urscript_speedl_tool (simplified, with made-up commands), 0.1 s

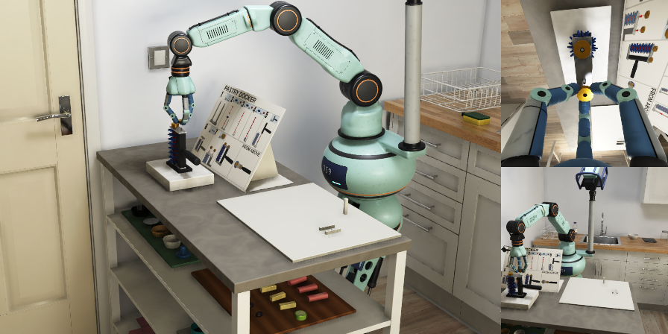R -219 642 2272, 0 100 0, 99 0 -11, 20, tips 0 -17 146, 16 9 146, -16 8 145. Base. Camera 1717, 0 33 94, 100 -1 0

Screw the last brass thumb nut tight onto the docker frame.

speedl(in_tool([0.009, -0.008, 0.038, 0.00, 0.00, 0.00]), a=5)
rq_move(247)
set_thumb([0.000, 0.000, 0.000])
set_index([0.000, 0.000, 0.000])
set_middle([0.000, 0.000, 0.000])
set_base([0.000, 0.000, 0.00])
